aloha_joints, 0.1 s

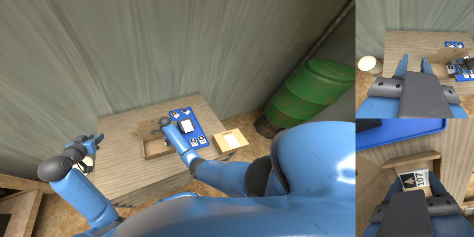R joints -18 18 81 0 -99 108, 524 -71 892, 0 0 -100, -100 1 0, 69. L joints 21 -1 145 25 -94 -17, 490 272 1182, 81 -14 -58, -17 -98 0, 36. Torso joints 771. Base. Head -17 52. Camera 102 -22 1690, 59 -18 -79, -29 -96 0
[0.364, -0.010, 2.537, 0.435, -1.637, -0.301, 0.39, -0.315, 0.317, 1.412, 0.001, -1.732, 1.893, 0.74, 0.771, 0.000, 0.000, 0.000, -0.298, 0.907]

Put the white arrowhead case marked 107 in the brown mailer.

[0.362, -0.010, 2.538, 0.433, -1.637, -0.300, 0.39, -0.312, 0.323, 1.300, 0.002, -1.623, 1.890, 0.70, 0.771, 0.000, 0.000, 0.000, -0.298, 0.907]
